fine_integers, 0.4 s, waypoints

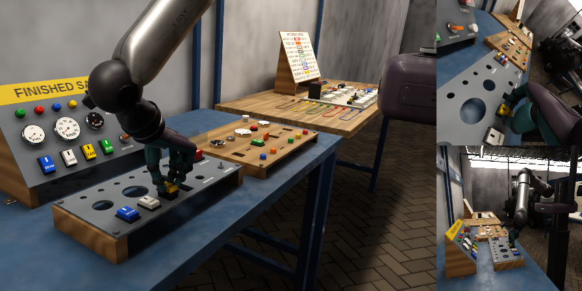R 474 243 43, 0 -3 -100, 0 -100 3, 15, tips 15 32 124, 23 62 125, 6 63 125, -10 43 56, -22 42 51. Base. Camera 58 682 335, 53 -78 -33, -82 -57 4
47368,24320,4341,31077,-73,57,1511,1463,3241,12410,2323,6243,12518,628,6260,12512,-1019,4261,5609,-2215,4233,5070,0,0,0

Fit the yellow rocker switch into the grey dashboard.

47332,24306,2264,31080,-66,56,68,1788,6145,11210,2155,4841,12009,546,4825,11853,-1051,4203,5570,-2178,4236,5054,-54,37,0
